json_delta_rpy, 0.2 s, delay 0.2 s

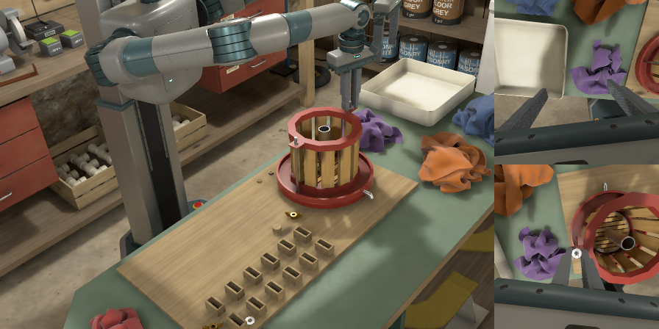R 664 61 209, 0 0 -100, -52 -85 0, 19. L 666 341 257, 0 0 -100, 0 -100 0, 128. Base. Camera 1143 -1193 967, -46 68 -58, 86 51 -9

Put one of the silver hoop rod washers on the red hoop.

{"right": {"grip": 0.00}}
